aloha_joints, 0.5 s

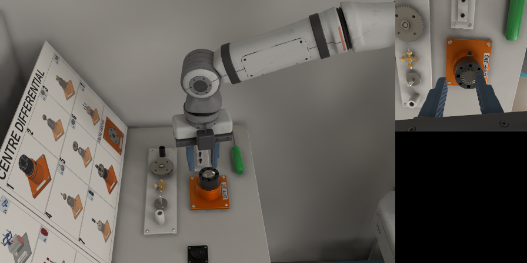R joints 4 21 91 0 68 77, 595 -35 94, 0 0 -100, -99 -17 0, 37. Torso joints 250. Base. Camera 595 675 794, 1 -76 -65, -100 0 -2
[0.065, 0.364, 1.589, -0.003, 1.186, 1.337, 0.34, 0.250, 0.000, 0.000, 0.000]

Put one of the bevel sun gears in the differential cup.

[0.064, 0.329, 1.642, -0.001, 1.166, 1.161, 0.34, 0.250, 0.000, 0.000, 0.000]
